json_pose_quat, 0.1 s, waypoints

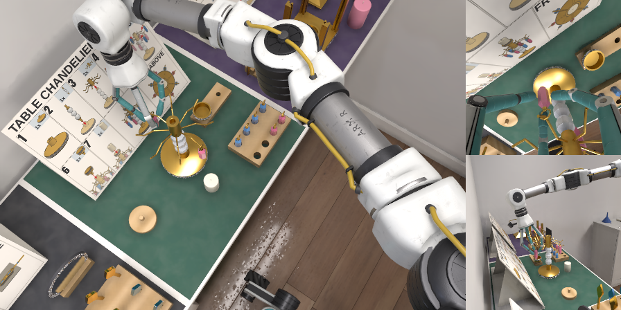R 621 -304 154, -26 11 -96, -89 -41 19, 28, tips 0 -20 199, 18 10 199, -18 10 200. Base. Camera 227 -51 1078, 19 -28 -94, -84 -54 -1
{"arm": {"position": [0.621, -0.304, 0.154], "rotation": [0.025, 0.828, -0.542, -0.140], "gripper": 0.028, "thumb": [0.000, -0.020, 0.199], "index": [0.018, 0.010, 0.199], "middle": [-0.018, 0.010, 0.200]}, "base": [0.000, 0.000, 0.000]}

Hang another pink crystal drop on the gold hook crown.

{"arm": {"position": [0.627, -0.304, 0.187], "rotation": [0.023, 0.829, -0.542, -0.139], "index": [0.017, 0.010, 0.199], "middle": [-0.017, 0.010, 0.199]}}
